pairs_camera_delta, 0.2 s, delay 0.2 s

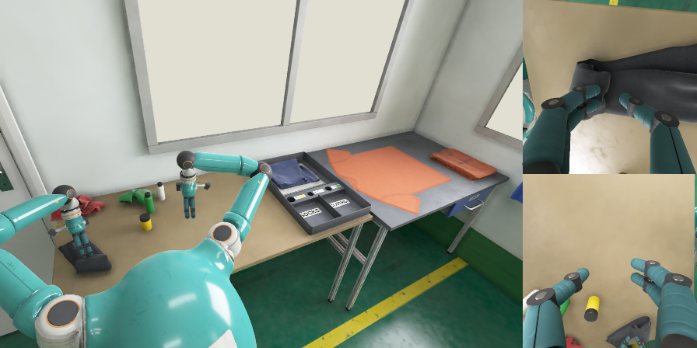R -292 145 1142, -8 83 55, 20 55 -81, 59, tips 0 -39 145, 12 37 147, -12 38 147. L -669 298 1059, 17 95 25, -60 -10 79, 27, tips 0 22 146, 12 -21 147, -12 -21 146. Base. Camera 1727, 8 -83 -55

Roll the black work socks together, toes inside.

R: position x=+0 y=+0 z=+0 grip=+1 thumb thumb_x=+0 thumb_y=+0 thumb_z=+0 index index_x=+0 index_y=+0 index_z=+0 middle middle_x=+0 middle_y=+0 middle_z=+0 | L: position x=-4 y=-7 z=+0 rotation rx=+7.9 ry=-4.8 rz=+4.0 grip=+3 thumb thumb_x=+0 thumb_y=+1 thumb_z=+0 index index_x=+0 index_y=-1 index_z=+0 middle middle_x=+0 middle_y=-1 middle_z=+0 | base forward=+0 left=+0 turn_left=+0.0
